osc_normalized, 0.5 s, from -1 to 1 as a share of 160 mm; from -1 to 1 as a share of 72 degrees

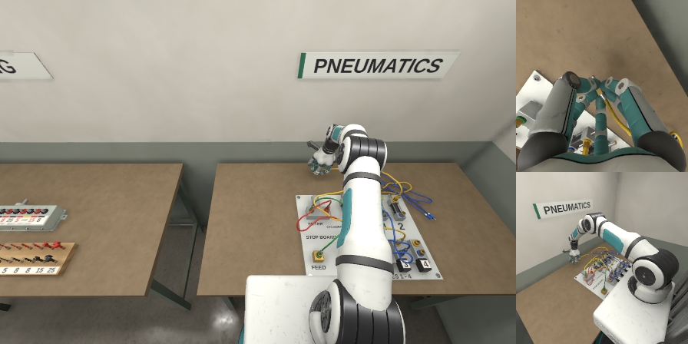R 743 -124 76, 1 12 -99, -11 -99 -12, 12, tips 0 -18 145, 10 -5 146, 8 8 146, -9 9 146, -12 -5 146. Base. Camera 21 186 933, 64 0 -77, 0 -100 0

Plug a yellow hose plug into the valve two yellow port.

[-0.004, -0.039, 0.086, 0.000, 0.000, 0.000, 0.63, 0.000, 0.057, -0.055, -0.055, 0.016, -0.101, -0.033, -0.044, -0.101, 0.037, -0.048, -0.101, 0.053, 0.020, -0.094, 0.000, 0.000, 0.000]
